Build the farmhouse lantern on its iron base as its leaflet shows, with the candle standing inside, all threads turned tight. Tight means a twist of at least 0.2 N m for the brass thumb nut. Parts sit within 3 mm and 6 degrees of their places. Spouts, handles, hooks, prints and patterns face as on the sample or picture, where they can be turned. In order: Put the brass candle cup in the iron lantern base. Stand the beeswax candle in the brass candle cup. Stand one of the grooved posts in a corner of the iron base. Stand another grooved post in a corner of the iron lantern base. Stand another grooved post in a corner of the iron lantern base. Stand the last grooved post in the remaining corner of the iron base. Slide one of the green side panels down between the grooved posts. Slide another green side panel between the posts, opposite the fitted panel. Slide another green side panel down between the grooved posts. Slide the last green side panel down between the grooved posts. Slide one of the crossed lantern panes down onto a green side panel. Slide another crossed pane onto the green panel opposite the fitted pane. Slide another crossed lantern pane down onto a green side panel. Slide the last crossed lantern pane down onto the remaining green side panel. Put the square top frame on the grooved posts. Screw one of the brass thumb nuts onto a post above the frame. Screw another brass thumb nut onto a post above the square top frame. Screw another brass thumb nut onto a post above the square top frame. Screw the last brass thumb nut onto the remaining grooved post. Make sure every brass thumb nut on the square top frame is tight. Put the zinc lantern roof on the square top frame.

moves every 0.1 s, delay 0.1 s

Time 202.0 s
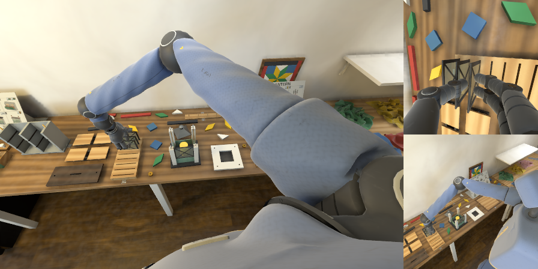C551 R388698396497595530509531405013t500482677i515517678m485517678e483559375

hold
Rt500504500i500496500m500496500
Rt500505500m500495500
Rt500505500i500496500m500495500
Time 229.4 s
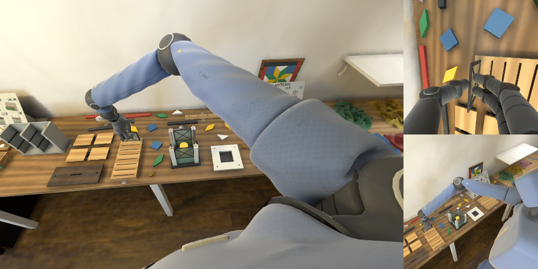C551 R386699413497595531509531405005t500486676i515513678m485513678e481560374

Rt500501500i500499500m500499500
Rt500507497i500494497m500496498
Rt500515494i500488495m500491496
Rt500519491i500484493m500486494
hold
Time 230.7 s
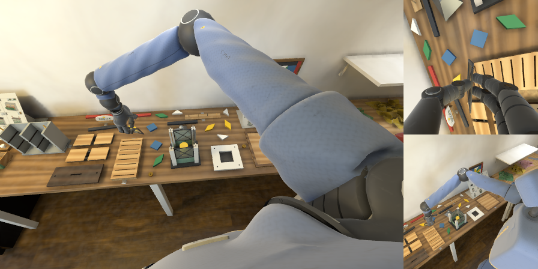C551 R399678407496596526475524406000t500490675i515511678m485511678e497548383

R538456479493530507500
R538457478493531506500e544485511
R538457478492531506500e541470507
R539458477492531505500e541461504
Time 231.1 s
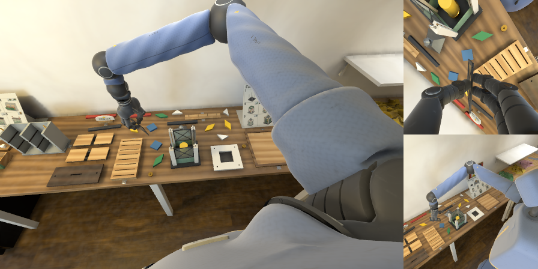C551 R415660398494598519434510426000t500490675i515511678m485511678e519542389

R542464476492531505500e542465502
R545472474492531504500e545471501
R546486475492529503500e543480500
R542501477493526502500e538496501
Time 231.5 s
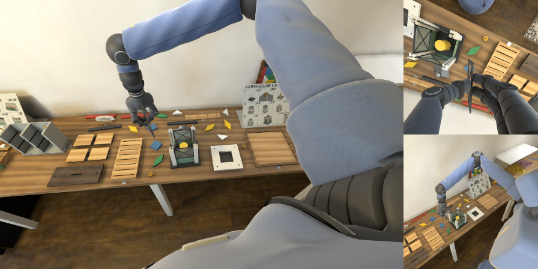C551 R434646388493599512407498463000t500490675i515511678m485511678e538526391

R530513482494519501500
R514519490497509500500
R503516496
R499507498t500513494
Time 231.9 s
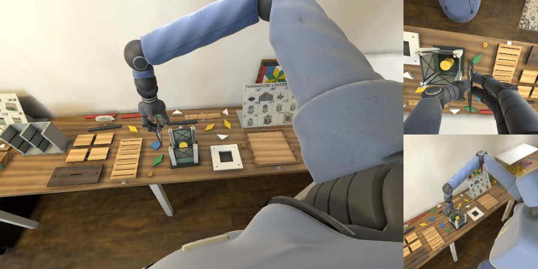C551 R444652382493599507401494485000t500490675i515511678m485511678e549527391

hold
R500498497
hold
hold
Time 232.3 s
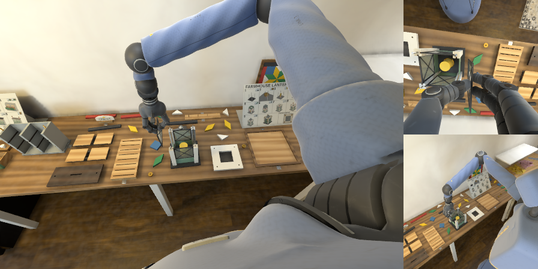C551 R445653382493600507401494485000t500490675i515511678m485511678e550529392

hold
hold
hold
R498498498
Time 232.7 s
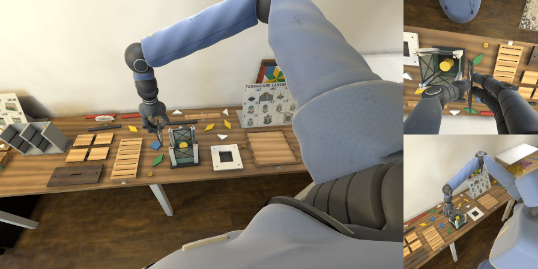C551 R445653382493600507401494485000t500490675i515511678m485511678e549529392

hold
hold
Rm500484492
hold
R500499499
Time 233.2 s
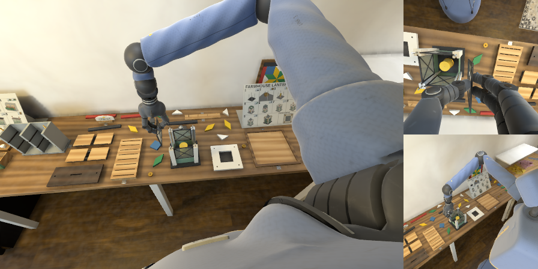C551 R444653382493600507401494485000t500490675i515511678m485511678e549529392

R507500499500500501500
R515501500499500502500
R521502502499501503500
R523503503499501503500e532506499
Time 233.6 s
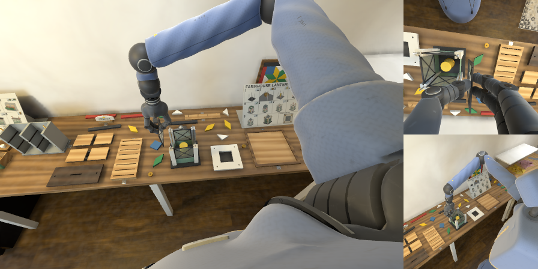C551 R448653383492599506401493485000t500490675i515511678m485511678e555530392

R520503502e527504499
R514501501500500501500e521504499
R506500499500500501500e513503499
Rt500512495i500483492
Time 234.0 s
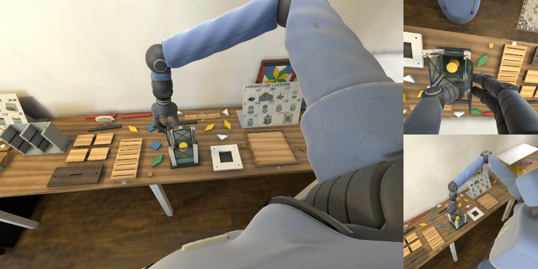C551 R456655384488599506402489486000t500490675i515511678m485511678e565531391

hold
hold
hold
hold
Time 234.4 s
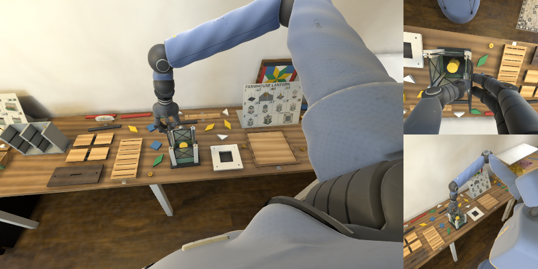C551 R456655384488599505402489486000t500490675i515510678m485511678e566531391

hold
R501498498
hold
hold
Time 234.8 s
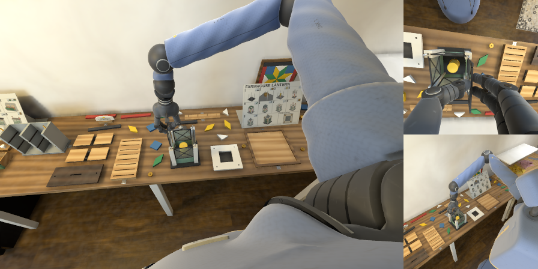C551 R457655384488599505402489486000t500490675i515510678m485511678e567531391

R499499499
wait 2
R499500499
R499501499500501500500
R499502499
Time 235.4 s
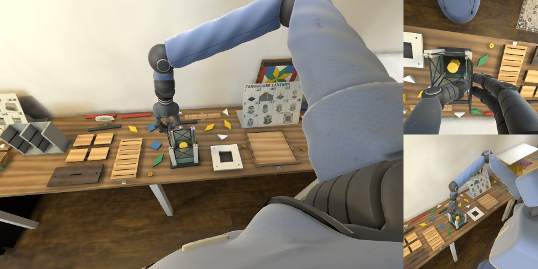C551 R457655384488599505402489486000t500490675i515510678m485511678e567531391

R499503498
R499503497
R500503497
R500503499499500499500
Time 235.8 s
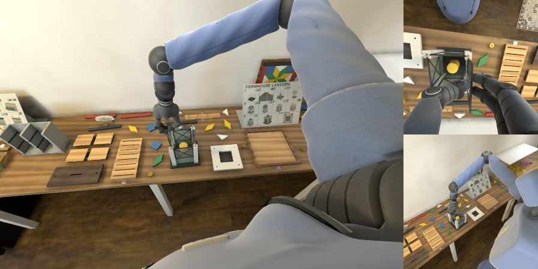C551 R456657384488599505402489487000t500490675i515510678m485511678e566533391

R499502502497500499500
R498502503496500500500
R499502503496500500500
R500503502497500500500
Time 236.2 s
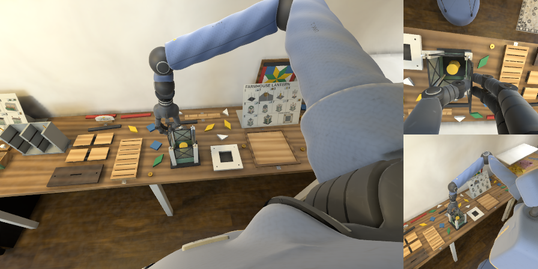C551 R456659385489599501401489487000t500490675i515510678m485511678e566534392

R499503501498500499500
hold
R499500499500500500500
R500499498
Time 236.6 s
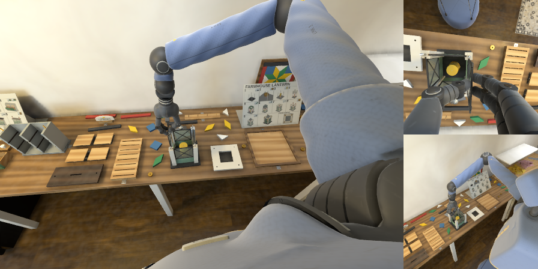C551 R456660386490599498401490487000t500490675i515510678m485511678e565535392

hold
hold
R499510499
R499522499t500509497i500485493m500485493
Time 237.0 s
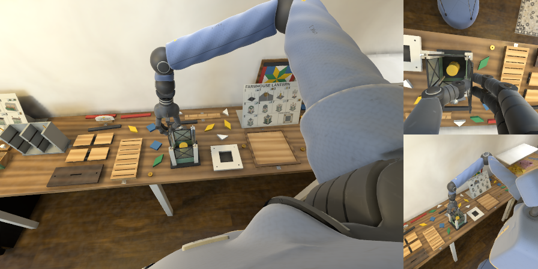C551 R456661386489599498401489488000t500490675i515510678m485511678e566536392

R499532499t500507498i500486494m500487494e494520502
R500536499t500506498i500488494m500488494e494520502
R500535498
R500529498t500506498i500489495m500489495
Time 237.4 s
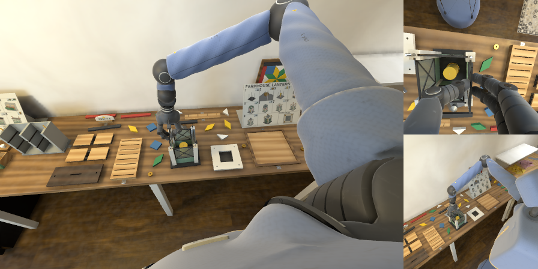C551 R456674386490599498401490488000t500489676i515510678m485511677e563543393

R500520498i500490495m500490495
R500510498t500505498
R499503498
Ri500491496m500491496
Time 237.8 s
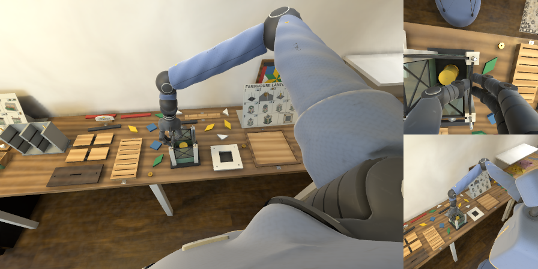C551 R456684386490599498401489488000t500489676i515510678m485510677e562550393

hold
hold
R500499499
hold
hold
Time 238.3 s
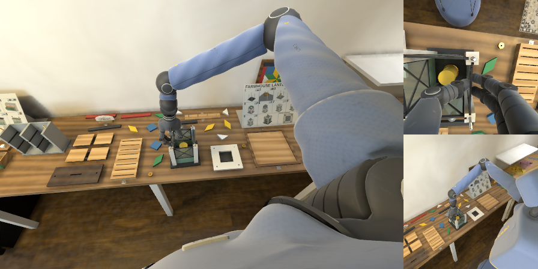C551 R456684386489599498401489488000t500488676i515509677m485510677e562550393

hold
Rt500504499i500495498m500495498
Rt500501500i500499500m500499500
Rt500499500i500501500m500501500
Rt500497500i500502500m500502500
Rt500496500i500503500m500503500
Ri500503500m500503500
Ri500504500
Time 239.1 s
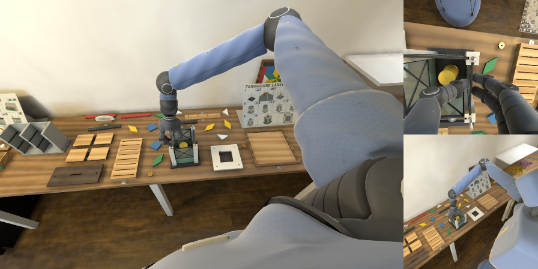C551 R456684386489599498401489488005t500485676i515512678m485513677e562550393

Rt500499500m500502500
R499495498t500499500i500503500m500502500
R499489498t500499500
R499481499t500499500
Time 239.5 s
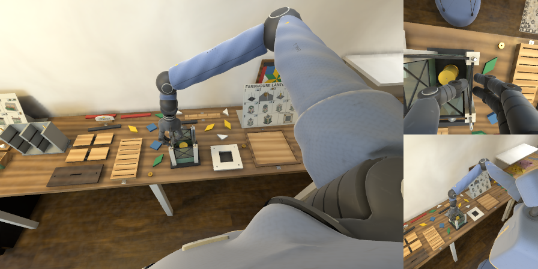C551 R456683386489599498401489488010t500483676i515516678m485515677e562550393

R500474499m500501500
R500473498
R499477499m500501500e502487499
R499484499e500490499
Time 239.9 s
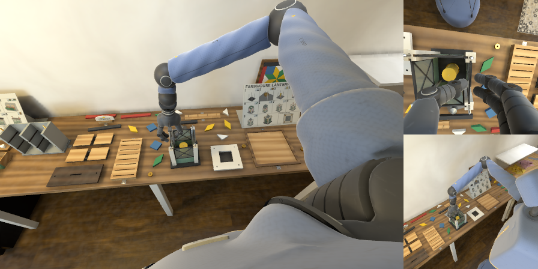C551 R456674386489599498401489488012t500482676i515517678m485516677e564545393

R499492498
hold
Rm500500501
hold
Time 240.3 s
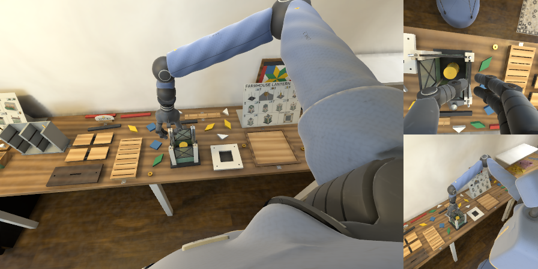C551 R456669386489599498401489488012t500482676i515517678m485517677e564540392

Rt500497501i500503501m500503501
Rt500475506i500524505m500524505
Rt500440502i500552503m500552503
Rt500418487i500575492m500574492
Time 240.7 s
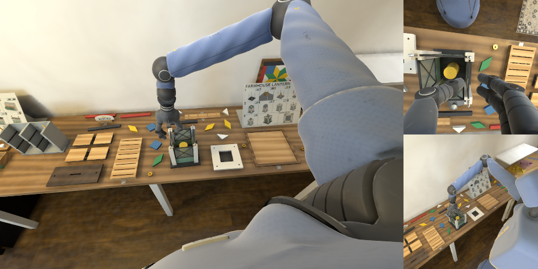C551 R456669386489599498401489488043t500466681i515531682m485532682e564540392

Rt500430477i500570482m500576477
Rt500457478i500546482
Ri500527484m500526485
Ri500513491
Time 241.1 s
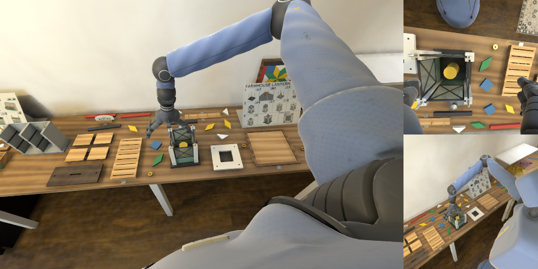C551 R456669386489599498401489488152t500387661i515609667m485613664e564540392

hold
Rt500499498
R500494499t500507506i500494503m500492504
R500483499m500488508
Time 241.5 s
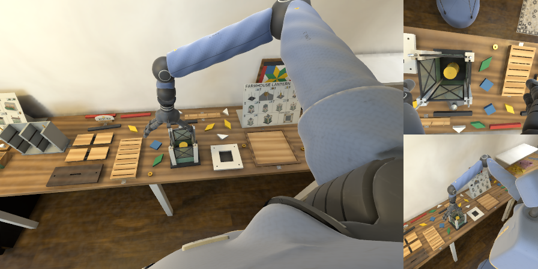C551 R456669386489599498401489488152t500382657i515617661m485618660e564540392

R505474498t500504504i500494503m500494503
R518471497500500499500t500505504i500495504m500496502
R534474497500500498500t500501500i500499500m500498501e533484494
R548485498t500503502i500498501m500496503e543489491
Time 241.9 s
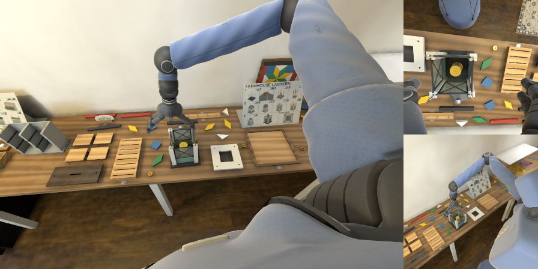C551 R462658386490599498401490488152t500389664i515610665m485609666e570535391

R557495497500501498500t500499500i500500501m500501499e551495488
R561499497t500503502i500497502m500499500e555501485
R560498497500500498500t500506504i500494504m500497502e554502483
R559498497500500497500t500501501i500499501m500501500e554501481
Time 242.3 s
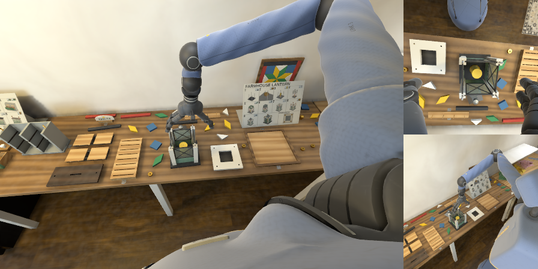C551 R487657386492600499401491488152t500391665i515608666m485607666e591533386

R558501496t500502501i500498501m500500501e553505478
R558502496500501497500t500499500i500501500e553506476
R557509497t500501501i500499501m500498501e547510476
R550524497500500497500t500504503i500496502m500496502e539516480
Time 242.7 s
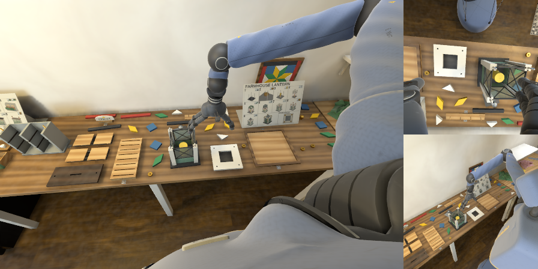C551 R513658385494600499401494489152t500393667i515606668m485607668e615534377

R541538497500500497500t500499500i500501500m500501500e527520486
R528549498501501497500i500502499m500501499e514523494
R518554499i500502499e503525500
R513554498501501498500t500499499
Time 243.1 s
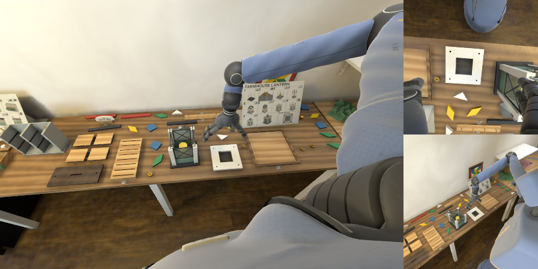C551 R529677385498600499401497490152t500392667i515606668m485606668e626542371

R511550498
R510545498501500499500e497521503
R508538497e496519502
R503529498e499524499
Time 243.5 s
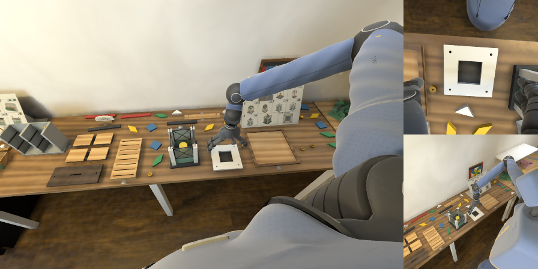C551 R534697384500600499400500490152t500392667i515606668m485606667e624552372

R500520499e502524497
R500508498e504515496
hold
hold
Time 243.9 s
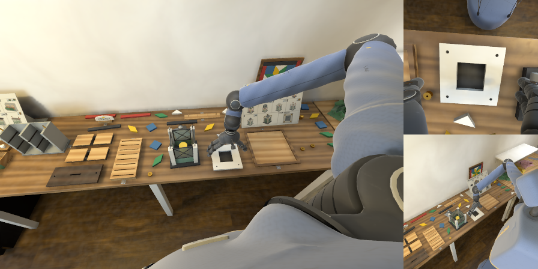C551 R535706384500600500400500490152t500392667i515606668m485606667e624560372

R499499499
R499499499
hold
R500501499
R500509499500501499500
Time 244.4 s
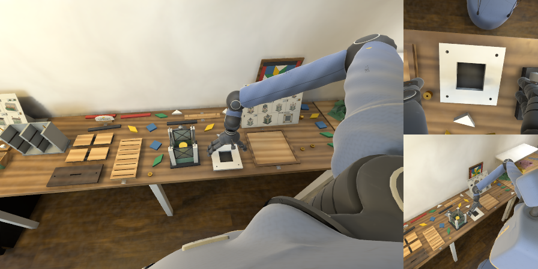C551 R535706384500600500400500490152t500392667i515606668m485606667e625560372

R499517499
R499521499
R500520499
R500516498
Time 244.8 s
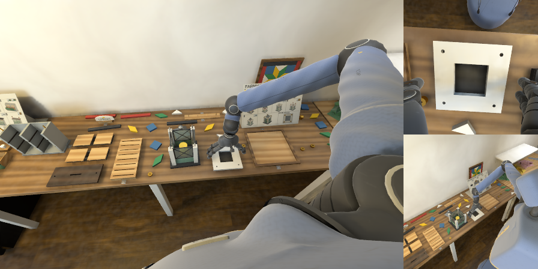C551 R535714385501600500400501491152t500392667i515606668m485606667e622564373

R500510498e497505501
R500504498
hold
hold
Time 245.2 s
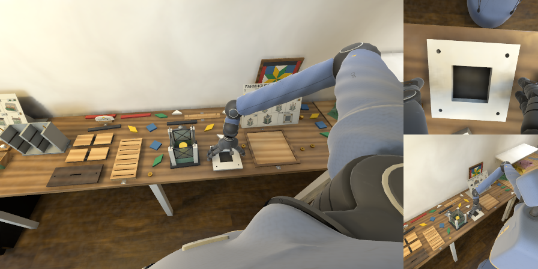C551 R535719384501600500400500491152t500392667i515606668m485606667e620567374

Rt500508505i500493505m500496504
Rt500513508i500488508m500490507
Rt500512508i500488508m500489508
Rt500510506i500488506m500488507
Rt500502501i500499500m500489505
